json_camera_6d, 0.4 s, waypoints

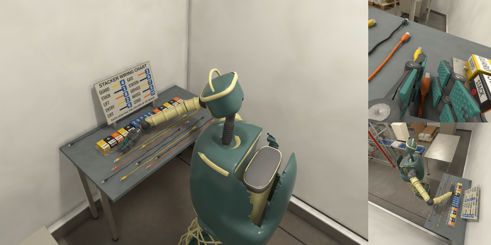R -426 182 1870, -60 73 -31, -76 -41 50, 22. Base. Camera 2212, 1 -78 -63
{"arm": {"position": [-0.426, 0.182, 1.870], "rotation": [-0.235, -0.536, -0.811, -0.763, -0.415, 0.496], "gripper": 0.022}, "base": [0.000, 0.000, 0.000]}

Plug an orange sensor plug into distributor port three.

{"arm": {"position": [-0.426, 0.187, 1.875], "rotation": [-0.236, -0.536, -0.810, -0.763, -0.415, 0.496], "gripper": 0.022}, "base": [0.000, 0.000, -0.001]}
